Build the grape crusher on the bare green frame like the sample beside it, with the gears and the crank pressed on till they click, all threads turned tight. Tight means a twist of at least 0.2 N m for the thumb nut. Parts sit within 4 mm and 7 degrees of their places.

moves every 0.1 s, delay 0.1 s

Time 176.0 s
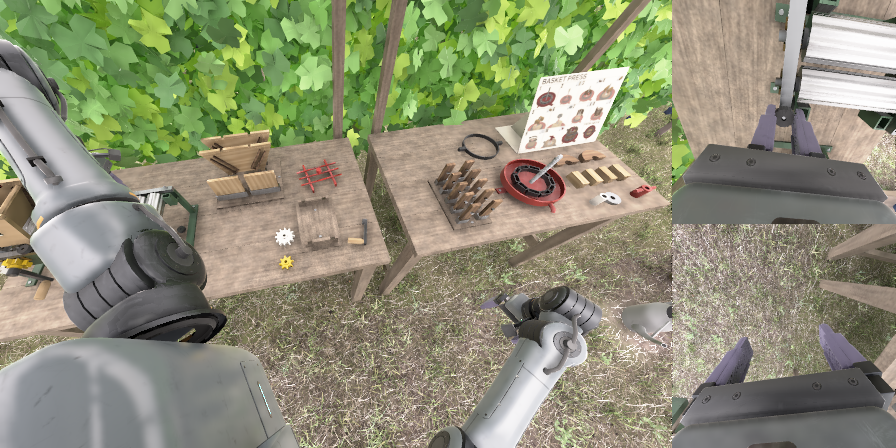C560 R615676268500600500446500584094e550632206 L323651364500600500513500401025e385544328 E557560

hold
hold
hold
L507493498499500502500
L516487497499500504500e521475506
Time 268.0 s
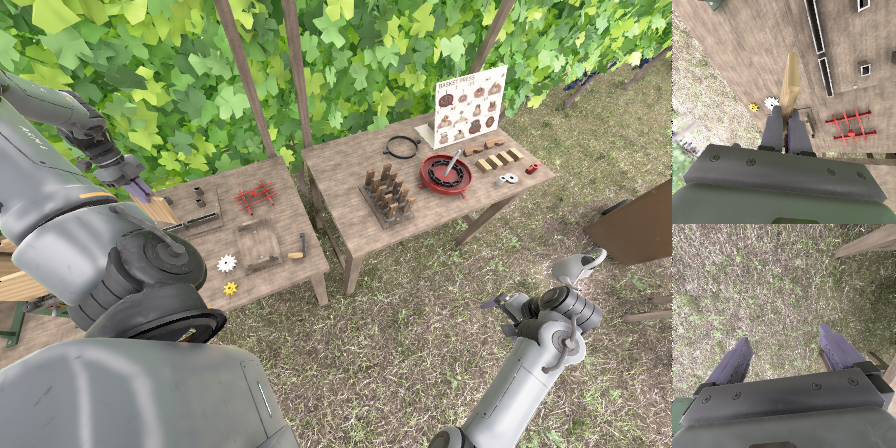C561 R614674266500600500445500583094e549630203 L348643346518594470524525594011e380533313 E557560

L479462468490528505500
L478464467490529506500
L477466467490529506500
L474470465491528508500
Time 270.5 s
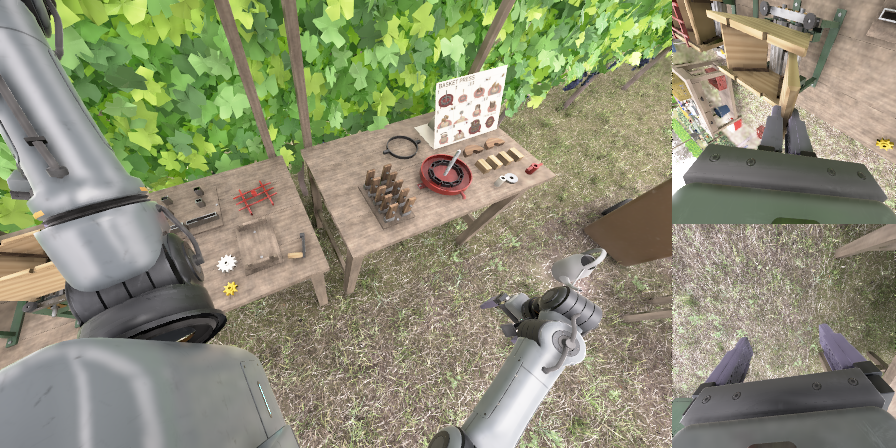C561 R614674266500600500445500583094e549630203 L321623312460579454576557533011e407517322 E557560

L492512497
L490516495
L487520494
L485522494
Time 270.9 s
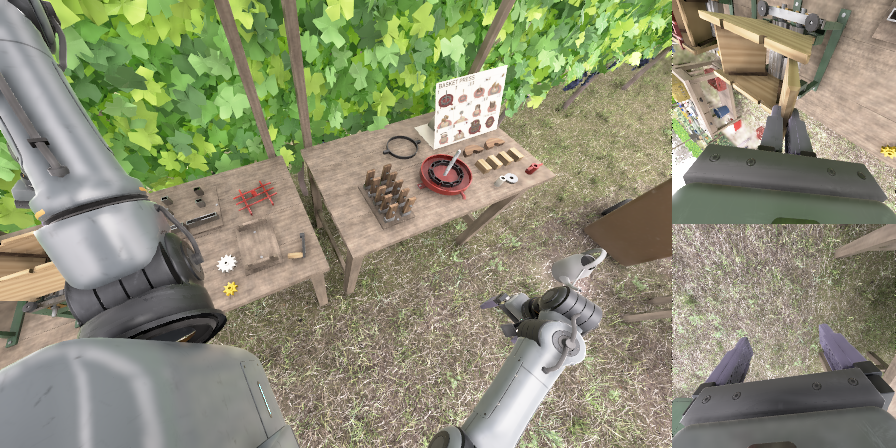C561 R614674266500600500445500583094e549630203 L317630310460579454576557533011e402521324 E557560

L485523494
L485523494
L486522494
L488518495
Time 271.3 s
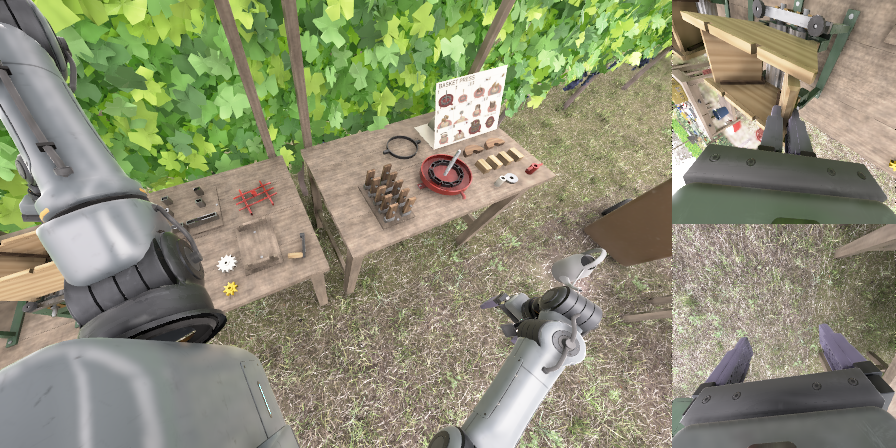C561 R614674266500600500445500583094e549630203 L311639308460579454575557533011e395530325 E557560

L491513497
L494509498
L495506498
L497503499
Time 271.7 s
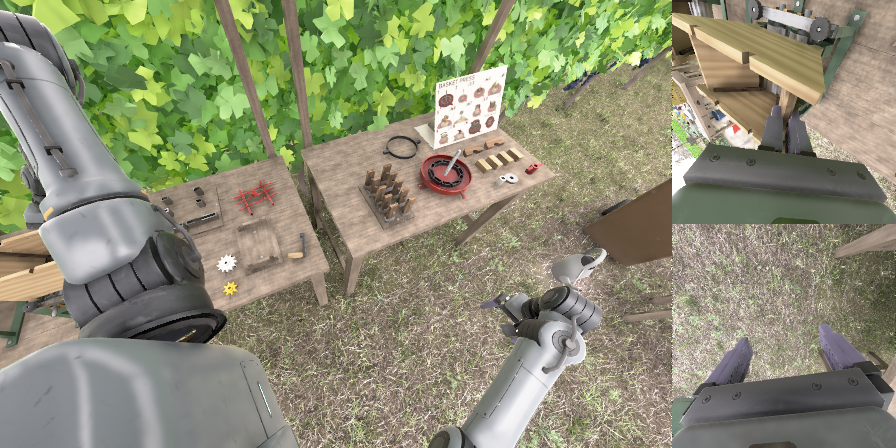C561 R614674266500600500445500583094e549630203 L307645306460579454575557533011e392537326 E557560

hold
hold
L500501500500500500513
hold
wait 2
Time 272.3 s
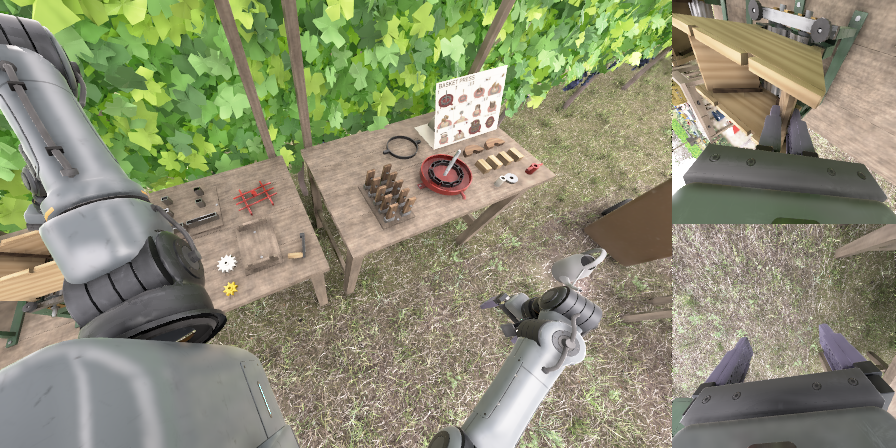C561 R614674266500600500445500583094e549630203 L306646306460579454575557533014e391538326 E557560

hold
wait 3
L507490507
L515484515501499500503
L526493525503495498500
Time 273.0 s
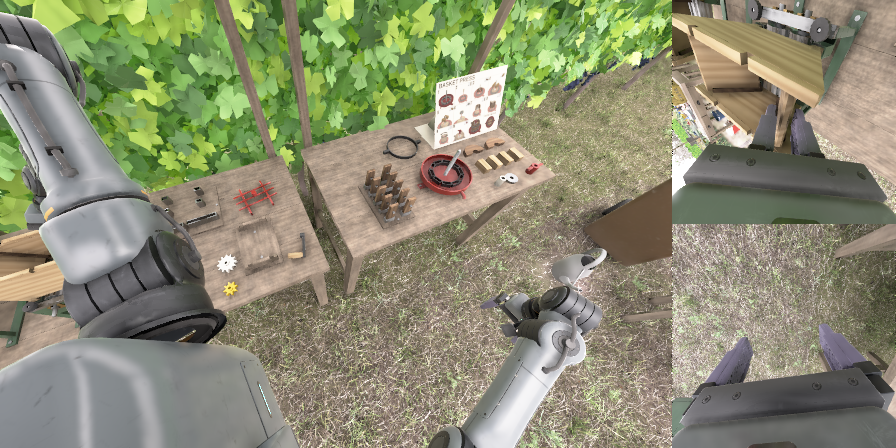C561 R613674265500600500445500583094e549630203 L307644307460579454575557533024e392536326 E557560

L536509531505491496500
L541516534506490496500
L541518535506490496505
L541518535506490495500
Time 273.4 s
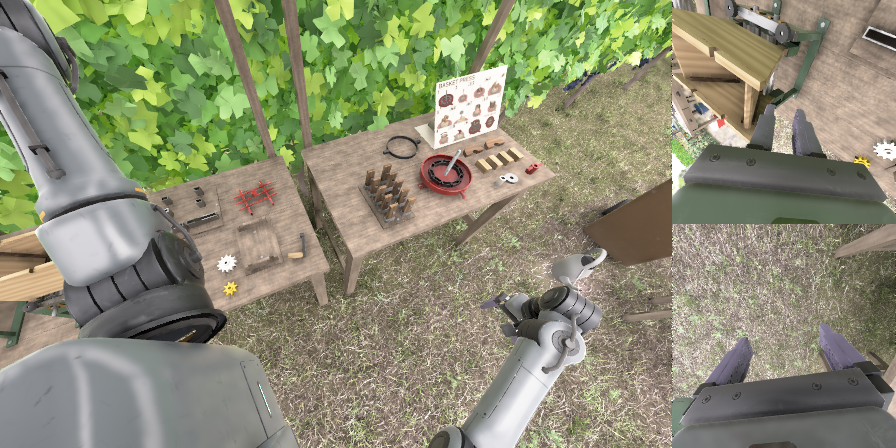C561 R614674266500600500445500583094e549630203 L319645318467583455574552543027e395532326 E557560

L541518535507490495500
L540519535507490496500
L540519535507490496504
L540520535507490497500
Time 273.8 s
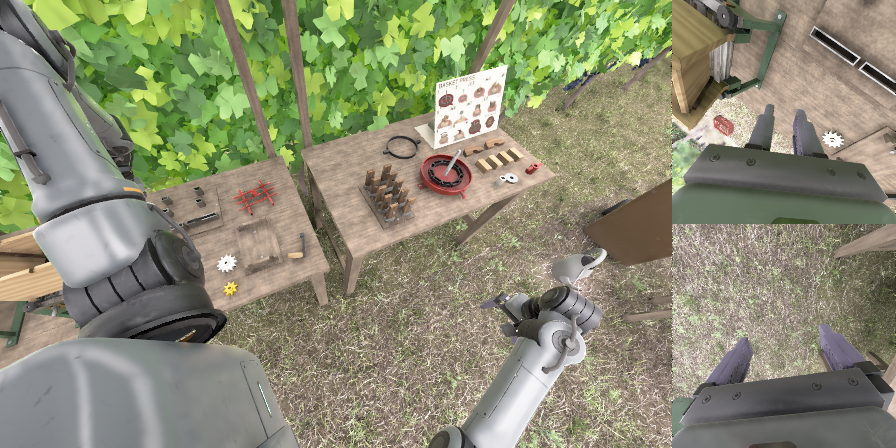C561 R614674266500600500445500583094e549630203 L339654336480590461568541560029e394533326 E557560

L539520535507491498500
L540520535507491497500
L540520535507490497503
L538521534507490498500
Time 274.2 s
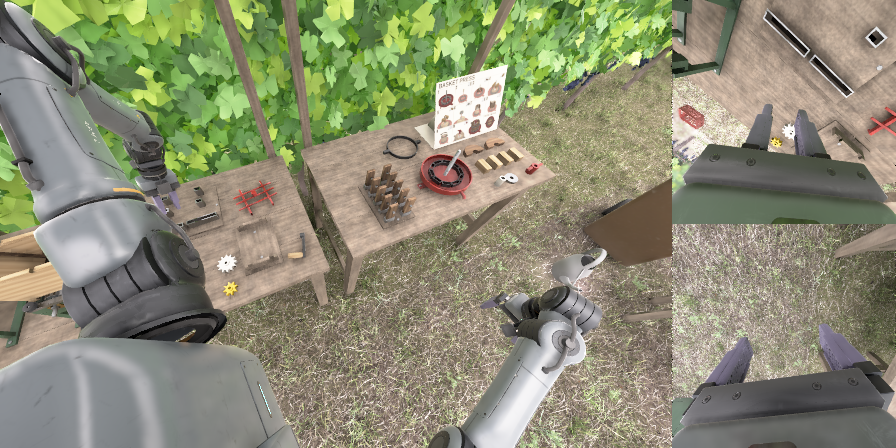C561 R614674266500600500445500583094e549630203 L357662351489594468560532573033e392538327 E557560

L539521535508490498500
L539521535508490498500
L538522535508490499504
L537522534508491500500
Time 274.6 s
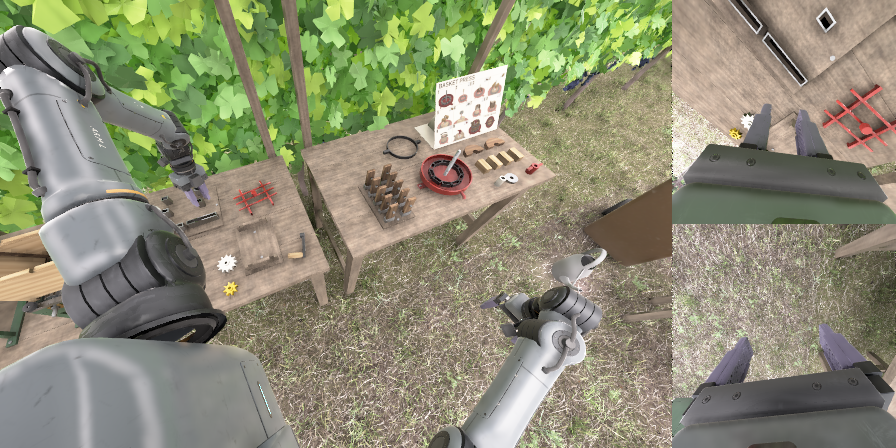C561 R614674266500600500445500583094e549630203 L374672367496597478549521585036e391546330 E557560

L537522534508491499500
L538523535508490499500
L537523535508490500503
L537523534508490500500
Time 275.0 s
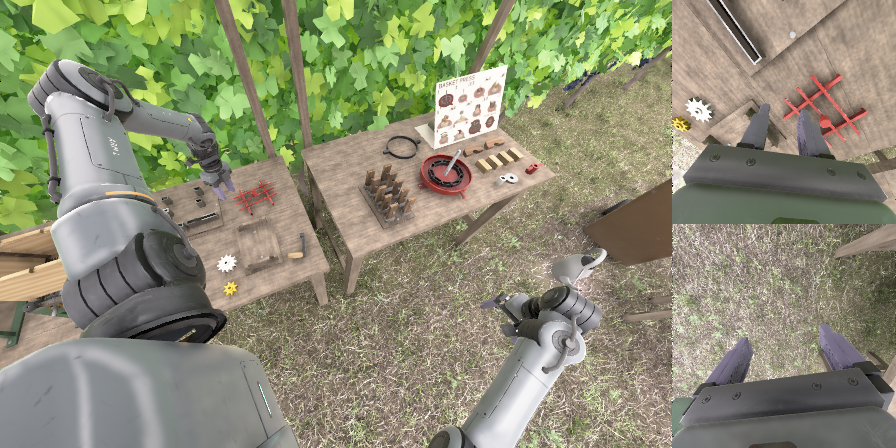C561 R613674266500600500445500583094e549630203 L390681382500599489535510593040e393558334 E557560

L534522532507491500500
L524521522505494500500
L513518512503497500500
L505511505
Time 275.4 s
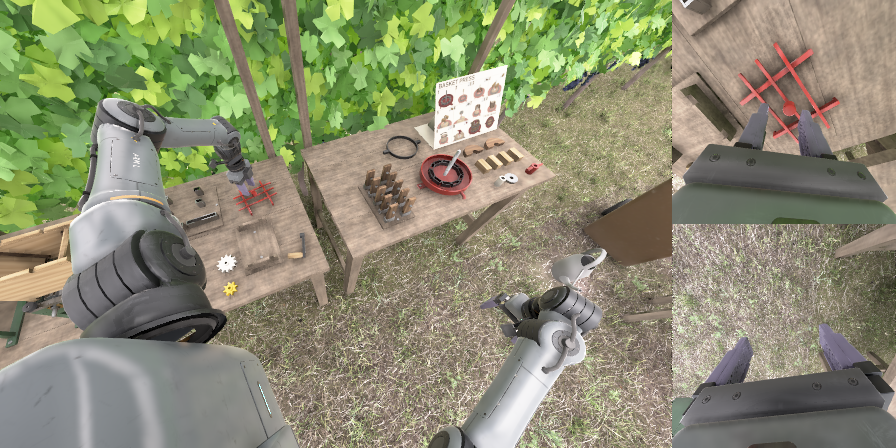C561 R614674266500600500445500583094e549630203 L404691395501600498523501597043e397575337 E557560

hold
hold
hold
L499500500
